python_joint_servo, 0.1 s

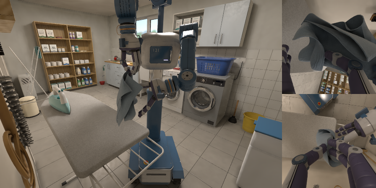R joints 143 -4 76 7 -70 -55, 601 -182 1197, -7 5 -100, 58 82 0, 0, tips 0 -11 146, 12 6 147, -12 6 147. L joints 109 -20 60 92 -69 49, 627 -173 1091, -3 -95 -32, -2 -32 95, 72, tips 0 -1 140, 12 -90 138, -12 -90 138. Torso joints 838. Camera 1152 -136 1296, -94 -1 -34, -1 100 0
right.servo_j([2.497, -0.074, 1.330, 0.118, -1.220, -0.955])
right.gripper.move(0.000)
right.move_thumb(0.000, -0.011, 0.146)
right.move_index(0.012, 0.006, 0.147)
right.move_middle(-0.012, 0.006, 0.147)
left.servo_j([1.902, -0.356, 1.056, 1.613, -1.206, 0.862])
left.gripper.move(0.072)
left.move_thumb(0.000, -0.001, 0.140)
left.move_index(0.012, -0.090, 0.138)
left.move_middle(-0.012, -0.090, 0.138)
torso.move(0.838)

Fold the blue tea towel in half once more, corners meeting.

right.servo_j([2.498, -0.074, 1.330, 0.118, -1.220, -0.955])
right.move_thumb(0.000, 0.016, 0.131)
right.move_index(0.012, -0.014, 0.137)
right.move_middle(-0.012, -0.014, 0.136)
left.servo_j([1.871, -0.353, 1.038, 1.611, -1.197, 0.846])
left.gripper.move(0.071)
left.move_index(0.012, -0.090, 0.139)
left.move_middle(-0.012, -0.090, 0.139)
